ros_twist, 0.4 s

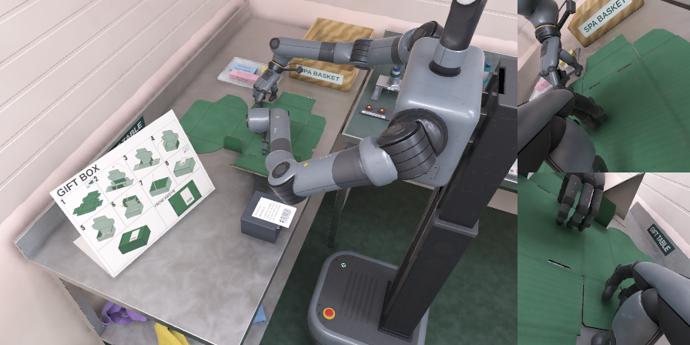R 613 -363 1, 4 9 -99, 41 90 10, 28, tips 18 16 108, 27 77 109, 6 43 75, -13 40 67. L 523 -146 17, 2 -1 -100, -24 97 -2, 81, tips 17 3 123, 28 -95 125, 6 -94 125, -17 -95 121. Base. Camera 126 924 1099, 25 -63 -74, -93 -37 0

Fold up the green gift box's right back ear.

right_twist: {linear: {x: -0.007, y: 0.032, z: 0.000}, angular: {x: 0.00, y: 0.00, z: 0.00}}
right_gripper: {position: 0.028}
right_thumb: {thumb_x: 0.000, thumb_y: 0.000, thumb_z: 0.000}
right_index: {index_x: 0.000, index_y: 0.000, index_z: 0.000}
right_middle: {middle_x: 0.000, middle_y: 0.000, middle_z: 0.000}
right_ring: {ring_x: 0.000, ring_y: 0.000, ring_z: 0.000}
left_twist: {linear: {x: 0.000, y: 0.000, z: 0.000}, angular: {x: 0.00, y: 0.00, z: 0.00}}
left_gripper: {position: 0.066}
left_thumb: {thumb_x: 0.000, thumb_y: -0.003, thumb_z: 0.000}
left_index: {index_x: 0.000, index_y: 0.000, index_z: 0.000}
left_middle: {middle_x: 0.000, middle_y: -0.005, middle_z: -0.001}
left_ring: {ring_x: 0.000, ring_y: 0.000, ring_z: 0.000}
cmd_vel: {linear: {x: 0.000, y: 0.000}, angular: {z: 0.000}}
